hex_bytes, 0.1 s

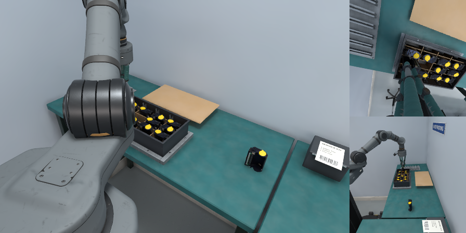R -190 475 806, -1 100 -2, 91 2 41, 21. Base. Camera 613, 2 58 81, 100 -4 0

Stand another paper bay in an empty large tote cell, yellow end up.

7FA8098A0800800800DD6800800800
